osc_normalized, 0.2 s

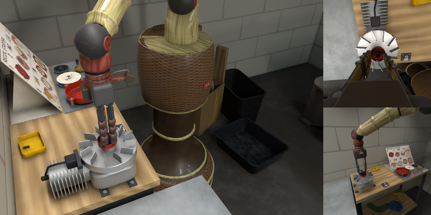R 289 -708 163, 0 1 -100, -89 46 1, 40. Base. Camera 831 -1110 718, -52 62 -58, 77 64 0

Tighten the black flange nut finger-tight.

[0.008, 0.009, -0.005, -0.013, -0.007, 0.636, 0.39, 0.000, 0.000, 0.000]
